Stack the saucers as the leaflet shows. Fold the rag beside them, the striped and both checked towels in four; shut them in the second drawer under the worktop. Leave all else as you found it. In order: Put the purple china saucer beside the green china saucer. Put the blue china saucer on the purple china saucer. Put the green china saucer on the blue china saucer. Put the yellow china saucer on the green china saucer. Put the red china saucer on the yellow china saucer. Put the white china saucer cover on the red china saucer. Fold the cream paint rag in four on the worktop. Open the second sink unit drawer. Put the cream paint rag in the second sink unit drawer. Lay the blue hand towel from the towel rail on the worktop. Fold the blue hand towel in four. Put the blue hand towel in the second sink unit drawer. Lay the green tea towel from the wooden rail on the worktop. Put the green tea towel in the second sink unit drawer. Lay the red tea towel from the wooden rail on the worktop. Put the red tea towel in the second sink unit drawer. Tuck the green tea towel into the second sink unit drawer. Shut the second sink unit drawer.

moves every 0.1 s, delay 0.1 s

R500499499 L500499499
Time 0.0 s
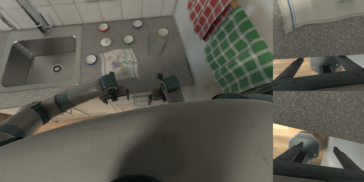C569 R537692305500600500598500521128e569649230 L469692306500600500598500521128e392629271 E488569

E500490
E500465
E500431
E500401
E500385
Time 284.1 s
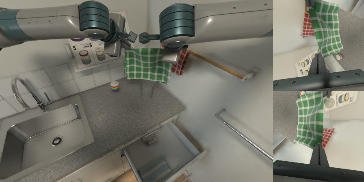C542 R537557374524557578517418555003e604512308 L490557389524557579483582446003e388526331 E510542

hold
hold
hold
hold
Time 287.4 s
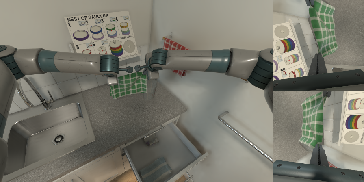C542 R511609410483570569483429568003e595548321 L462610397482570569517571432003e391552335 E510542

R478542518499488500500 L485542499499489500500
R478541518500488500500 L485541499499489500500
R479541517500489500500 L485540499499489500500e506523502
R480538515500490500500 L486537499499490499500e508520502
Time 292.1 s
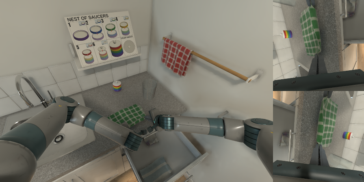C542 R517682376465570562466429561003e612603299 L473682352465570562534571439003e421607332 E510542

R506511486501500501500 L507511486
hold
hold
R500500498500500500500
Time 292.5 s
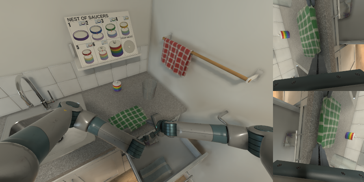C542 R519685372464569563467428561003e614606296 L475685348465570563534572439003e423610330 E510542

hold
hold
hold
hold
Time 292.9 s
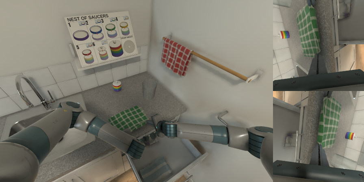C542 R519686372464569562467428561003e614606296 L475685348465570563534572439003e423610330 E510542

hold
R498499500 L499500499
hold
hold
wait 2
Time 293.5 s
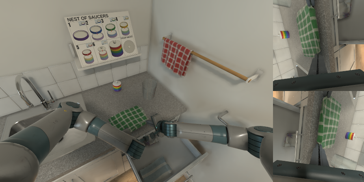C542 R519686372464570562467428561003e614606296 L475686348465570563534572439003e423610330 E510542

R500498499500500500510 L500498499500500501510
R500497499500500500515 L500497499500500501515
R500496499 L500496499
R500496499 L500496499
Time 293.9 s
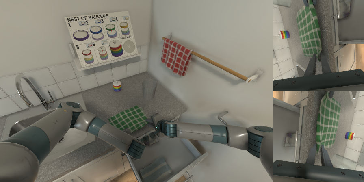C542 R519685372464570562467428561018e614605296 L475685348465569563533572439018e423610330 E510542

hold
hold
hold
R502492494e503494502 L502492495500500499500
R504485490500501499503e507489502 L503485493500501498503
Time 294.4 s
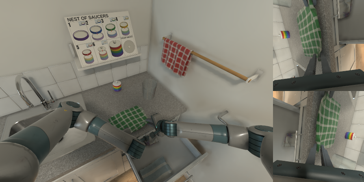C542 R519684372464570562467428561018e614605297 L475684348465569563533572439018e423610330 E510542

R504476490497505498500 L501477498496504497500
R502472492492509496503 L496473506492508496505e475468512
R499471497488513494500 L491472517489512495500
R495474500486515493500 L488474524487515495500
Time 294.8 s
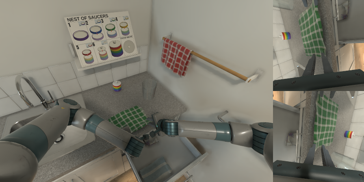C542 R520677370470573561469432566024e614598301 L475677348471574561532568434024e416601334 E510542

R493480500486518495500 L489480528487517496500
R492487497487519497503 L492486528487519498503
R492493494488521499500 L496492527488520499500
R493496492489521500500 L499495527489521500500
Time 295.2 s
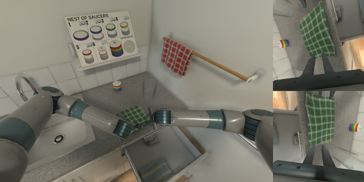C542 R519671369485583553481445581027e606594308 L472672357485583553520555419027e403587335 E510542

R492497492490521500500 L500497526490522500500
R492499491489521500500 L500498526490522500500e481469500
R491499491489521500500 L499498525489521500500
R491499491489521500504 L499498526489521500503
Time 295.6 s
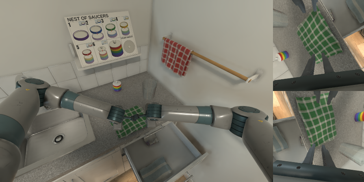C542 R516671367497589545502455589027e596595312 L472671366496589545499545411027e395577335 E510542

R491499491490521500500 L499498525489521500500
R491499490490521500500 L499498525489522500500
R492499490489521501500 L499498524490522500500
R491499491489521501500 L500498524490522501503
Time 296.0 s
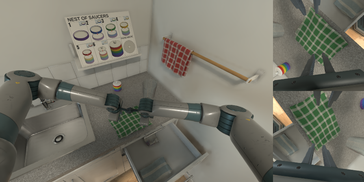C542 R513671365506594533524466591031e587597314 L471672375505594532476533409030e393570335 E510542

R490501492490522502500 L502500522490521501500
R487504494492522504504 L504502520491521502500
R486507495493522505500e479508501 L507505516492522503500
R484508496494521506500 L510507514492522504504
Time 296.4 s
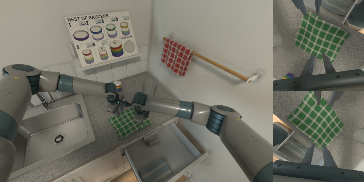C542 R509672362510597520547478585035e580600315 L472672382510598519454522414033e397566337 E510542

R484509497495521507500 L511508512492522505500
R483509498495521508503 L512509512493522505500e534506512
R483510498495522508500 L512509511493523505500e537508512
R483510498496522508500 L511509511493522505500
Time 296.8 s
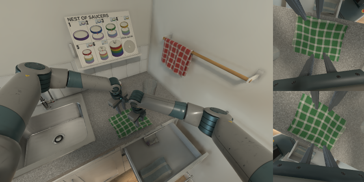C542 R503675362506599511568487572038e574603314 L475675387509599508433512427037e407567341 E510542

R483509498496520507500 L511508510493521504500
R486508498496518506500 L509507509494518504503
R488505498497515505500 L507506507495515503500
R491505498498511504503 L506504506497511502500
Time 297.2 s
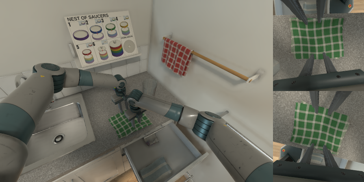C542 R498678362500600506583497555038e569607312 L478678390505600498417503444040e418571343 E510542

R495503498499507503500 L504502503498507502500
hold
L501499499
R501499499500500500500
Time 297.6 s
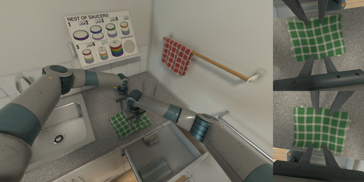C542 R496679361498600504587500549041e569608311 L479679392502600495413500451040e421572344 E510542

hold
hold
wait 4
R502498498 L501498498
hold
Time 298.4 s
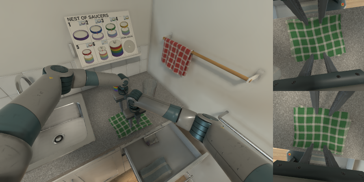C542 R496679362498600504587500549041e569608312 L479679392502600495413500451040e421572344 E510542

hold
hold
R501505499 L501504499
R501510499 L502510499
R501515499 L502514499500501499500
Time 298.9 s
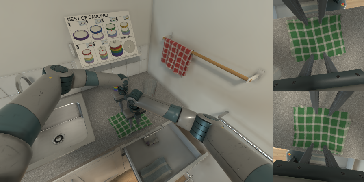C542 R496680362498600504587500549041e569609311 L479680392502600495413500451040e422573344 E510542

R502516499501500500500 L502515499
R502516499 L501516498
R501515499 L501515498
R501510499 L501510498
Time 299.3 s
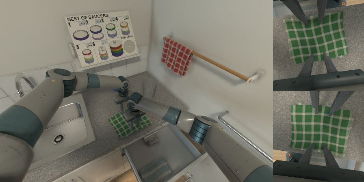C542 R496686362498600504587500549041e568611310 L479685392503600495412500452040e423577343 E510542

R501505499
R501501499500500500497 L501501499
hold
hold
